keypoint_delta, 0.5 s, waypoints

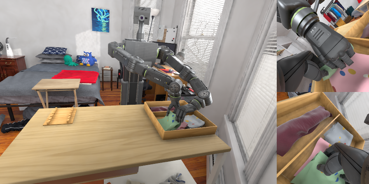R 231 442 755, -47 87 -16, 84 50 22, 11, tips 13 28 104, 18 52 106, 3 51 105, -12 54 103, -25 57 93. L 268 426 686, -31 93 -20, 91 35 23, 0, tips 13 -32 104, 18 -45 106, 2 -43 106, -11 -39 102, -23 -40 92. Base. Camera 499, 3 37 93, 100 -8 0

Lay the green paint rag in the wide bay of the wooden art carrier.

R512485503486492497518510505t500490501i500508500m500510500r501508499l502506498 L505507502500499499500499499t505462476i497525486m503513493r500500500l500499500 B500500500
